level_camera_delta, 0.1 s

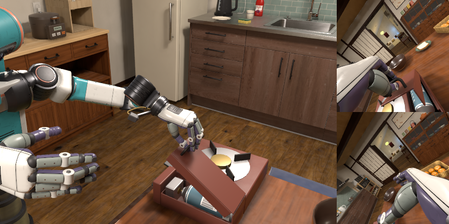R -155 275 423, 70 14 70, 70 4 -71, 93, tips 15 -10 122, 21 103 119, 4 105 123, -13 105 119, -28 101 98. L 67 496 759, 35 93 -13, -83 37 41, 3, tips 14 -38 123, 21 -54 121, 4 -57 123, -13 -58 119, -28 -54 107. Camera 721, 0 45 89, 100 0 0

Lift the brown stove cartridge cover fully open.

R500500500500500500500 L522474486504500507497t501490496i500502499m500503499r500500500l500501500
